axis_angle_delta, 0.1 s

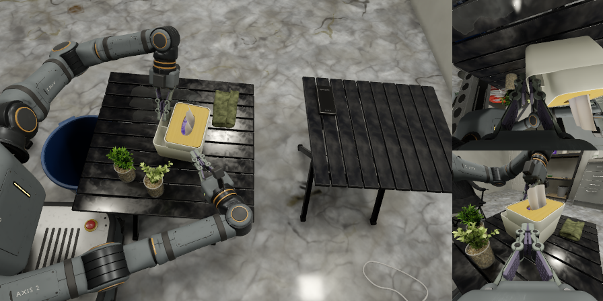R 527 206 646, -50 85 -15, 86 51 0, 0. L 420 363 623, -5 -54 -84, 96 -26 11, 4. Camera 540 -233 1470, 8 49 -87, 100 -1 8

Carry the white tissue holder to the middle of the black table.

right position: -0.1 0.3 -2.8; rotation: 0.67 -0.28 0.69 0.1
left position: 0.0 -0.1 -2.9; rotation: 0.06 -0.37 -0.93 1.0; gripper: 0.0
